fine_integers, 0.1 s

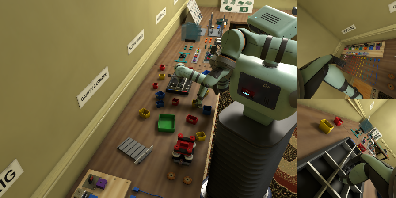R -92 -632 27, 1 2 -100, -84 -54 -2, 12, tips 13 28 105, 20 52 105, 6 52 105. L 468 -10 514, 0 1 -100, -100 0 0, 81, tips 13 10 103, 18 -89 104, 3 -90 105. Base. Camera 1019 351 985, -51 -63 -59, -76 65 -4
-9213,-63239,2743,-27325,14943,28,1197,1285,2752,10515,1989,5250,10501,637,5167,10549,46795,-978,51379,-22221,22186,97,8060,1270,1031,10332,1782,-8903,10426,344,-8953,10525,0,0,0

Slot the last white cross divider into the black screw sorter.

-9229,-63279,3098,-27326,14942,26,1681,1286,2402,10432,1987,5393,10492,537,5338,10549,46807,-978,51375,-22220,22187,96,8060,1270,1031,10332,1782,-8903,10426,344,-8953,10525,12,7,1
